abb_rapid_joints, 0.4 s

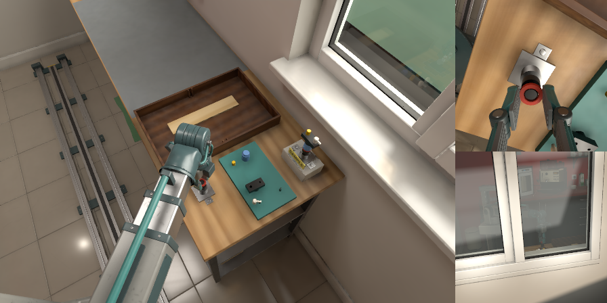R joints -62 92 55 40 0 -92 104, 309 490 861, 0 0 -100, 67 74 1, 26. Torso joints 580. Base. Camera 316 92 1659, 10 52 -85, 98 -20 -1
MoveAbsJ [-62.2,91.8,54.7,39.8,-0.2,-91.5,104.2], vmax, fine, tool0;
g_MoveTo 26.5;
Set_torso [580.4];
Set_base [0.0,0.0,0.0];

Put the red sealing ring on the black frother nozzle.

MoveAbsJ [-62.1,90.5,54.2,39.4,0.0,-90.3,104.2], vmax, fine, tool0;
g_MoveTo 0.0;
